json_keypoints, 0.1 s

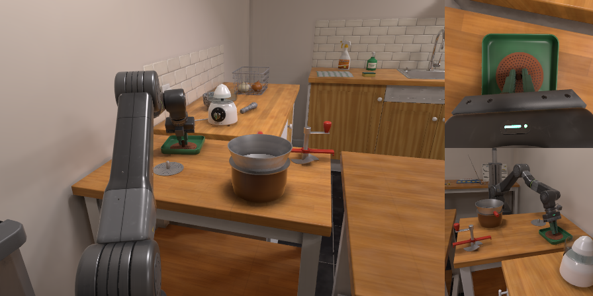R 826 278 930, 42 15 -89, 34 -94 0, 13. Base. Camera -251 -302 1398, 86 33 -38, 34 -94 -2
{"arm": {"points": [775.2, 259.7, 1037.7, 820.1, 293.6, 930.4, 831.3, 262.3, 930.3]}, "base": [0.0, 0.0, 0.000]}

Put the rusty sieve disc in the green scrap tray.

{"arm": {"points": [775.8, 258.0, 1037.6, 821.4, 289.5, 930.2, 830.9, 262.8, 930.1]}, "base": [-0.2, -0.2, 0.000]}
